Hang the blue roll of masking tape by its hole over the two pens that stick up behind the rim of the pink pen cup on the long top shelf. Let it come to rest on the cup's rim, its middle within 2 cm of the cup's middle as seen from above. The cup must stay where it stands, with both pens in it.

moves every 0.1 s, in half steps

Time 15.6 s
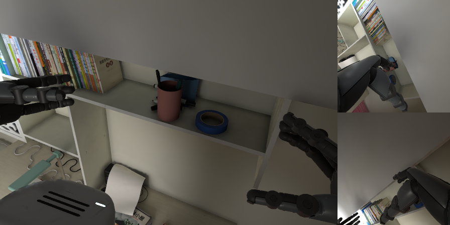C534 R537556308418497557553459574096t517487622i529606624m506607625r482607621e592652269 L455552341595499531529467410096t517513622i529394624m506393625r482393621e362602339

Lt503502500i500497499m500496500r500497499
Lt507512495i501492496m500484495r498485494
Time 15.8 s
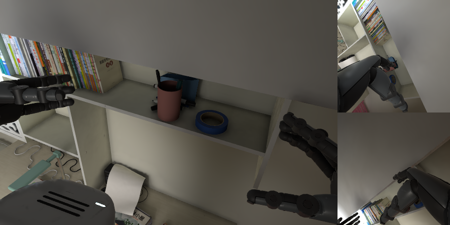C534 R537556308418497557553459574096t517487622i529606624m506607625r482607621e592652269 L455552341595499531529467410096t518514622i529393623m506391625r482392621e362602339

Lt508517492i501493497m500484495
Lt506516492i501493497m500484494r499485493
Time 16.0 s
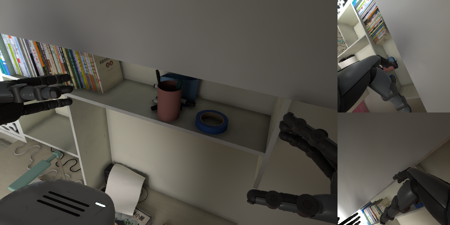C534 R537556308418497557553459574096t517487622i529606624m506607625r482607621e592652269 L455552341595499531529467410096t524525617i530389621m506379621r481380616e362602339

Li501493497m500489496r499488493
Li501493496m500492497r499491494
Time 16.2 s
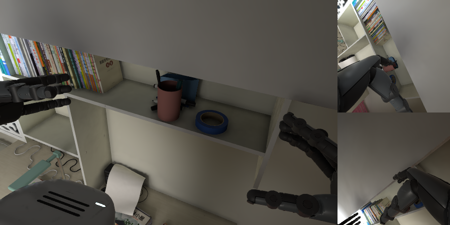C534 R537556308418497558553459574096t517487622i529606624m506607625r482607621e592652269 L455552341595499531529467410096t525531614i530385620m506372618r480372612e362602339

Li501493496m500494498
Lm500495498
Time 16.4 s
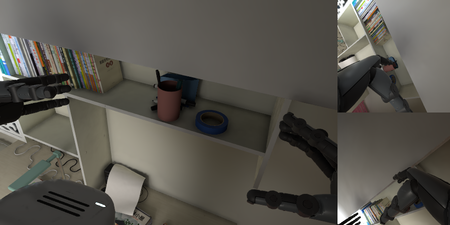C534 R537556308418497558553459574096t517487622i529606624m506607625r482607621e592652269 L455552341595499531529467410096t525531613i530383618m506368617r480369609e362602339

Li501494496m500495498
Li501494496
Li501494496
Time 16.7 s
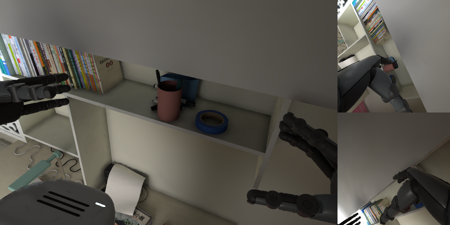C534 R537556308418497558553459574096t517487622i529606624m506607625r482607621e592652269 L455552341595499531529467410096t525531613i530381617m506365615r480369609e362602339

hold
Li501494496m500499500
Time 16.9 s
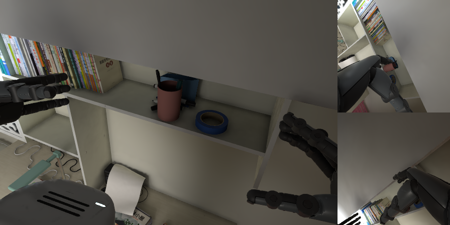C534 R537556308418497558553459574096t517487622i529606624m506607625r482607621e592652269 L455552341595499531529467410096t525531613i531378616m506364615r480369609e362602339

Li501494496
L509512506502502502500i501494496
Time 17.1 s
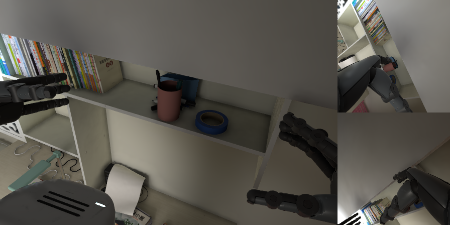C534 R537556308418497558553459574096t517487622i529606624m506607625r482607621e592652269 L455552341595499531529467410096t525531613i531376614m506363615r480369609e362602339

L522530512505504505500
L538550525508506510500i500499499
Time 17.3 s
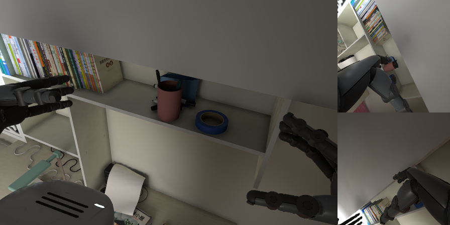C534 R536556308418497558553458574096t517487622i529606624m506607625r482607621e592652269 L457555342596500530528469409096t525531613i531372612m506363615r480369609e364603343

L555564536512508514500
L564572542515510517500
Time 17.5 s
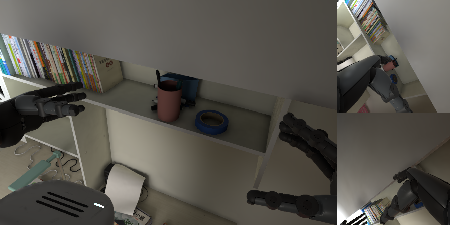C534 R536556308418497558553459574096t517487622i529606624m506607625r482607621e592652269 L462562346596504527527475407096t525531613i531373612m506363615r480369609e367606350

L565572544515510517500
L567570544515510517500
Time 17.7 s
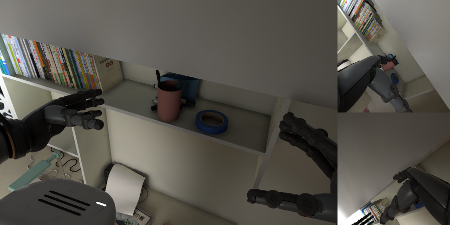C534 R537556309418497558553459574096t517487622i529606624m506607625r482607621e592652269 L470570351597508523524482405096t525531613i531373612m506363615r480369609e370610355

L569568547515510517500
L568564550515510517500
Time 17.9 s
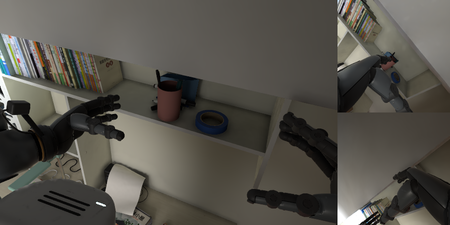C534 R537556308418497558553459574096t517487622i529606624m506607625r482607621e592652269 L478578356597513520522489403096t525531613i531373612m506363615r480369609e371613358

L570560555515508517500
L573556559515508517500
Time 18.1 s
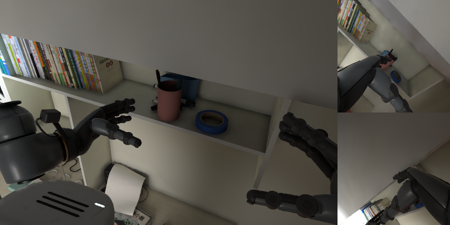C534 R536556308418497558553459574096t517487622i529606624m506607625r482607621e592652269 L485585361597518518519496402096t525531613i531373612m506363615r480369609e372615360

L575552562513510517500e534514536
L576548564513510517500
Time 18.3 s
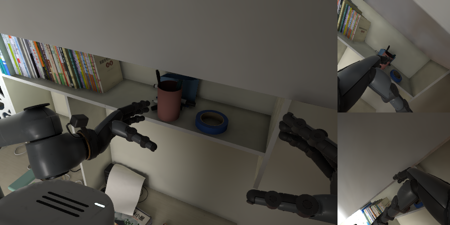C534 R536556308418497558553459574096t517487622i529606624m506607625r482607621e592652269 L493591368596524515515502401096t525531613i531373612m506363615r480369609e375616363

L575544568515508517500
L575542570516508515500
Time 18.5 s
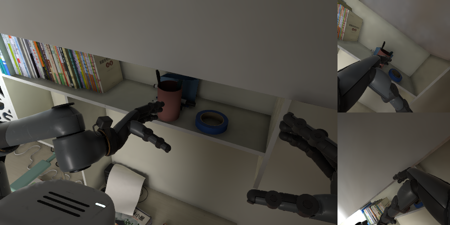C534 R537556308418497558553459574096t517487622i529606624m506607625r482607621e592652269 L501596375595529513511509401096t525531613i531373612m506363615r480369609e381618368

L575538570514508515500
L573534572514508515500
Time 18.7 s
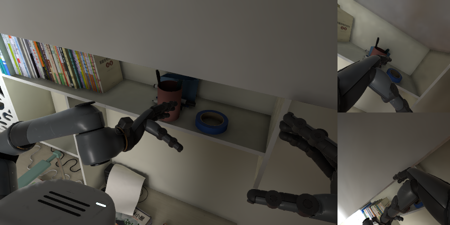C534 R537556308418497558553459574096t517487622i529606624m506607625r482607621e592652269 L510600382594534511506515401096t525531613i531373612m506363615r480369609e387621373

L571528571514508515500
L560522561510506512500
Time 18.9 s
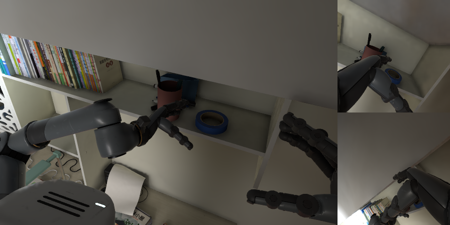C534 R537556308418497558553459574096t517487622i529606624m506607625r482607621e592652269 L517604389592538509502520402096t525531613i531373612m506363615r480369609e393623376

L545516546507502509500
L523508528505500505500
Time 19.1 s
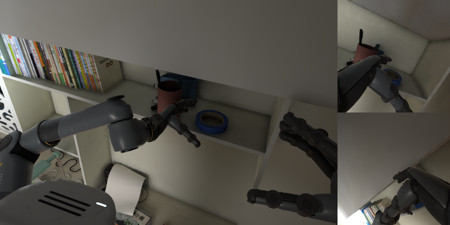C534 R537556308418497558553459574096t517487622i529606624m506607625r482607621e592652269 L523606394590542509499523403096t525531613i531373612m506363615r480369609e397624378

L506502511
L498498502
